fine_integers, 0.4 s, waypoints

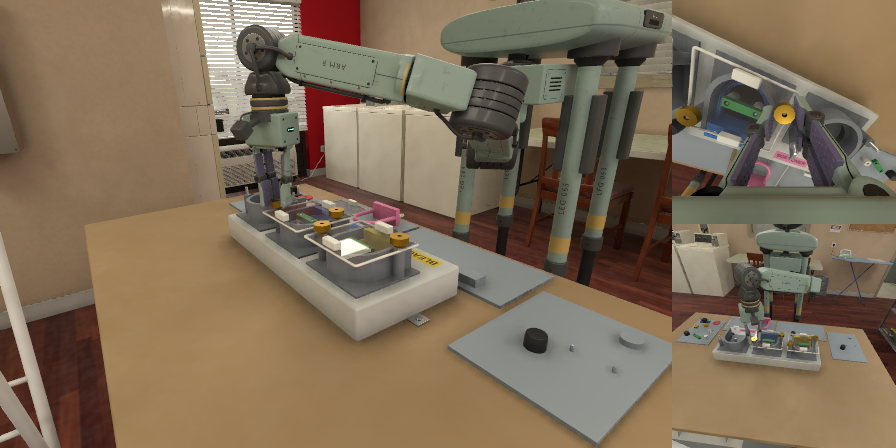R 751 -105 122, 0 0 -100, 35 -94 0, 24. Base. Camera 1073 500 309, -56 -75 -34, -79 61 -3
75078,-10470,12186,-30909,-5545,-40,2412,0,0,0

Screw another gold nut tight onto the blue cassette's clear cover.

75037,-10561,12086,-30261,8304,67,1467,-4,3,-1
